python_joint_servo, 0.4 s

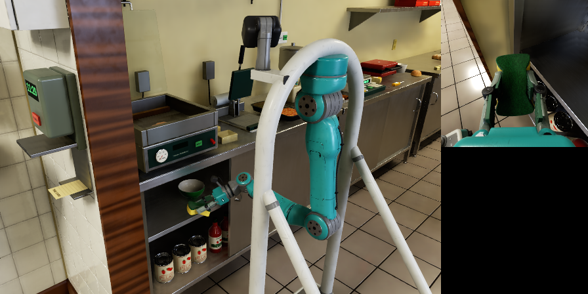R joints -1 -15 111 59 -67 106, 724 188 722, 43 79 -43, 89 -46 5, 38. Camera -333 1002 1590, 69 -61 -40, -66 -75 0
arm.servo_j([-0.010, -0.262, 1.945, 1.032, -1.169, 1.851])
arm.gripper.move(0.038)

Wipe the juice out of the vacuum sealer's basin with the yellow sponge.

arm.servo_j([0.048, -0.248, 2.183, 1.007, -1.349, 2.044])
arm.gripper.move(0.036)
